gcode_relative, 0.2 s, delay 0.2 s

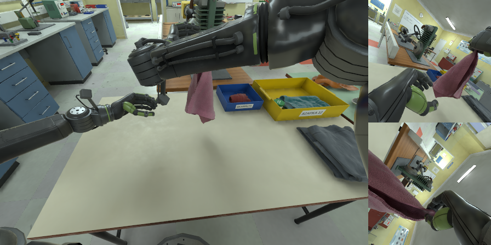R 572 48 395, 63 -78 0, 78 63 0, 0, tips 16 43 122, 21 57 125, 4 56 123, -12 53 122, -28 56 109. L 492 202 199, 13 -95 -29, -99 -9 -14, 36, tips 15 -20 124, 21 -71 125, 4 -72 125, -12 -72 122, -27 -74 110. Base. Head 10 44. Camera 103 17 527, 71 12 -70, 17 -98 0

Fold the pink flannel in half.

T2 G91 G1 X-4.7 Y-23.3 Z0.0 A-6.4 B-0.1 C2.5 S24.8
T2 M100 (thumb) 0.5 -1.7 -0.5
